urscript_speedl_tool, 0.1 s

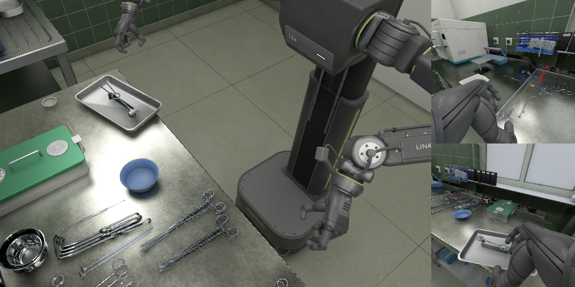R -266 663 973, 35 85 -39, -75 0 -67, 29, tips 13 10 91, 13 68 92, 5 37 62, -8 33 56, -18 33 50. L 180 660 330, -62 79 -4, -6 1 100, 29, tips 13 -11 91, 13 -68 92, 5 -37 62, -9 -34 56, -18 -33 50. Camera 823, 0 76 65, 100 0 0

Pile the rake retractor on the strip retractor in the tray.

speedl(in_tool([0.010, -0.033, -0.019, 0.00, 0.00, 0.00]), a=5) # right
rq_move(162) # right
set_thumb([0.000, 0.000, 0.000]) # right
set_index([0.000, 0.000, 0.000]) # right
set_middle([0.000, 0.000, 0.000]) # right
set_ring([0.000, 0.000, 0.000]) # right
set_little([0.000, 0.000, 0.000]) # right
speedl(in_tool([0.000, 0.000, 0.000, 0.00, 0.00, 0.00]), a=5) # left
rq_move(163) # left
set_thumb([0.000, 0.000, 0.000]) # left
set_index([0.000, 0.000, 0.000]) # left
set_middle([0.000, 0.000, 0.000]) # left
set_ring([0.000, 0.000, 0.000]) # left
set_little([0.000, 0.000, 0.000]) # left
